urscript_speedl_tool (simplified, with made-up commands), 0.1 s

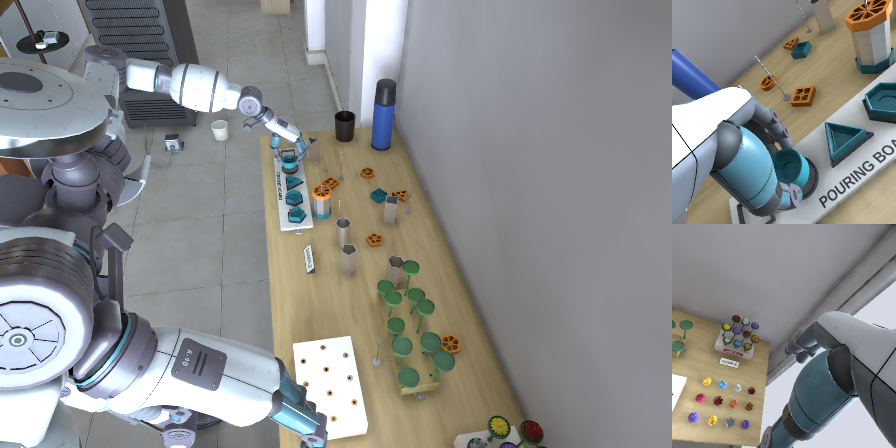R -94 484 177, 0 100 0, 99 0 -12, 119, tips 21 -14 152, 30 130 154, 6 130 155. L -168 1022 1315, 1 100 0, -100 1 3, 45, tips 21 -24 153, 34 -90 155, 9 -90 155. Base. Camera 1931, 0 72 69, 100 0 0

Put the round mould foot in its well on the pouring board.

right: speedl(in_tool([0.000, 0.000, 0.000, 0.00, 0.00, 0.00]), a=5)
right: rq_move(0)
right: set_thumb([0.000, 0.000, 0.000])
right: set_index([0.000, 0.000, 0.000])
right: set_middle([0.000, 0.000, 0.000])
left: speedl(in_tool([-0.001, -0.002, 0.008, 0.00, 0.00, 0.00]), a=5)
left: rq_move(189)
left: set_thumb([0.000, 0.000, 0.000])
left: set_index([0.000, 0.000, 0.000])
left: set_middle([0.000, 0.000, 0.000])
set_base([0.000, 0.000, 0.00])
